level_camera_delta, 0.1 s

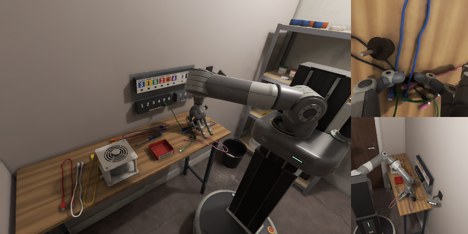R 196 721 971, 3 100 -2, 61 -3 -79, 19, tips 0 -22 158, 30 125 157, 0 20 160, -30 125 157. Base. Camera 1562, 4 55 84, 100 -7 0

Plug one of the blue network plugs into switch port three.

R500505499500500500499t500499500i500500500m500500500r500500500 B500500500
